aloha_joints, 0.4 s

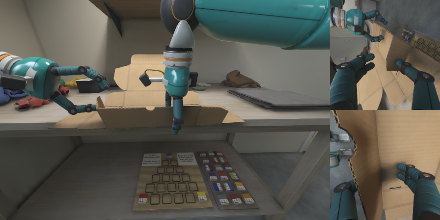R joints 92 41 -64 109 68 -94 83, 468 -38 814, 16 1 -99, 99 3 16, 52, tips 0 -35 145, 12 34 147, -12 34 147. L joints 62 89 -56 115 152 -27 -82, 482 161 883, 27 -86 -43, -13 41 -90, 48, tips 0 34 146, 12 -31 147, -12 -31 147. Torso joints 402. Base. Camera 190 -3 965, 92 -3 -39, -4 -100 0
[1.074, 1.547, -0.971, 2.006, 2.660, -0.471, -1.430, 0.38, 0.000, 0.034, 0.146, 0.012, -0.031, 0.147, -0.012, -0.031, 0.147, 1.598, 0.723, -1.125, 1.911, 1.185, -1.644, 1.442, 0.41, 0.000, -0.035, 0.145, 0.012, 0.034, 0.147, -0.012, 0.034, 0.147, 0.402, 0.000, 0.000, 0.000]

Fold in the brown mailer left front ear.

[1.052, 1.284, -0.822, 1.835, 2.519, -0.763, -1.437, 0.37, 0.000, 0.033, 0.145, 0.012, -0.032, 0.147, -0.012, -0.032, 0.147, 1.594, 0.719, -1.127, 1.889, 1.199, -1.639, 1.424, 0.44, 0.000, -0.037, 0.145, 0.012, 0.037, 0.148, -0.012, 0.036, 0.148, 0.400, 0.000, 0.000, 0.000]
